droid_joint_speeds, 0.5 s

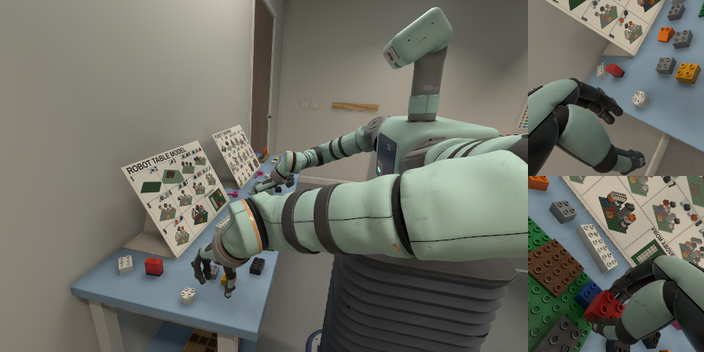R joints 52 43 -55 120 61 -106 103, 461 -96 69, 0 0 -100, 100 10 0, 26, tips 13 20 104, 17 58 105, 4 58 105. L joints 70 103 -84 118 96 -31 17, 443 372 132, 1 -1 -100, -91 42 -1, 46, tips 13 -10 104, 18 -69 105, 3 -68 105. Torso joints 257. Base. Camera 291 714 483, 19 -92 -33, -97 -22 5

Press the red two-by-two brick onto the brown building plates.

[0.14, -0.35, -0.14, -0.32, -0.07, -0.07, 0.11, 0.86, 0.000, 0.000, 0.000, 0.000, 0.000, 0.000, 0.000, 0.000, 0.000, 0.00, 0.00, 0.00, 0.01, -0.01, 0.00, 0.01, 0.43, 0.000, 0.000, 0.000, 0.000, 0.000, 0.000, 0.000, 0.000, 0.000, 0.000, 0.000, 0.000, 0.000]
